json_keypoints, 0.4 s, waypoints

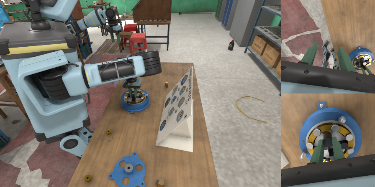R 372 -38 92, 0 1 -100, -77 63 0, 21. L 460 378 318, -1 0 -100, 38 -93 0, 50. Base. Camera 41 -794 745, 36 70 -62, 87 -50 -6
{"right": {"points": [372.2, -38.7, 211.6, 388.1, -51.0, 91.5, 356.2, -24.9, 91.7]}, "left": {"points": [460.3, 378.6, 438.4, 473.0, 345.8, 318.4, 446.3, 410.7, 318.4]}, "base": [0.0, 0.0, 0.000]}

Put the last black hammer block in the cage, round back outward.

{"right": {"points": [372.2, -38.4, 200.9, 379.9, -44.0, 80.8, 364.4, -31.3, 80.9]}, "left": {"points": [460.2, 378.6, 438.4, 472.9, 345.8, 318.4, 446.2, 410.8, 318.4]}, "base": [0.0, -0.1, 0.000]}
